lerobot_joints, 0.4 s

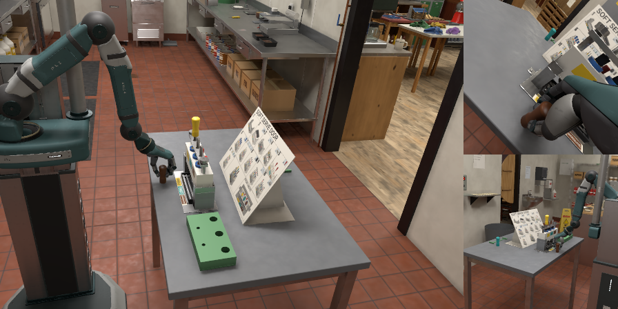R joints -95 45 128 -30 0, 2 454 891, 0 0 -100, -10 100 0, 17, tips 15 30 124, 21 63 125, 4 61 125. Torso joints 748. Base. Camera 1301 288 1714, -83 28 -49, 28 96 7
{"j1.pos": -95.5, "j2.pos": 44.7, "j3.pos": 128.5, "j4.pos": -30.1, "j5.pos": -0.2, "grip.pos": 18, "thumb_x.pos": 15.1, "thumb_y.pos": 29.9, "thumb_z.pos": 124.0, "index_x.pos": 21.3, "index_y.pos": 63.1, "index_z.pos": 125.2, "middle_x.pos": 4.0, "middle_y.pos": 61.2, "middle_z.pos": 124.8, "t1.pos": 748.0, "forward.pos": 0.0, "left.pos": 0.0, "turn_left.pos": 0.0}

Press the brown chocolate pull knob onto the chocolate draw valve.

{"j1.pos": -95.5, "j2.pos": 44.7, "j3.pos": 128.5, "j4.pos": -30.1, "j5.pos": -0.2, "grip.pos": 2, "thumb_x.pos": 15.4, "thumb_y.pos": 37.3, "thumb_z.pos": 122.0, "index_x.pos": 21.3, "index_y.pos": 58.1, "index_z.pos": 123.2, "middle_x.pos": 4.1, "middle_y.pos": 58.8, "middle_z.pos": 123.7, "t1.pos": 748.0, "forward.pos": 0.0, "left.pos": 0.0, "turn_left.pos": 0.0}
